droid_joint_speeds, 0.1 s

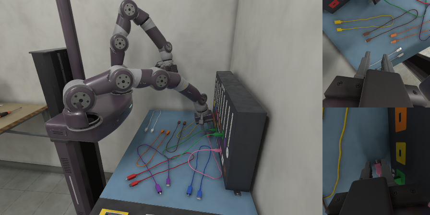R joints -37 74 11 41 0 35 -57, 555 189 28, 25 19 -95, 96 5 26, 26. L joints 30 5 6 131 23 36 -90, 340 290 256, 18 -16 -97, -68 -74 -1, 30. Torso joints 732. Base. Camera 464 -731 562, -17 90 -40, 98 17 -3

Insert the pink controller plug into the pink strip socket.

[0.01, 0.17, -0.08, -0.14, 0.00, 0.05, -0.01, 0.73, 0.00, 0.00, 0.00, 0.00, 0.00, 0.00, 0.00, 0.68, 0.000, 0.000, 0.000, 0.00]
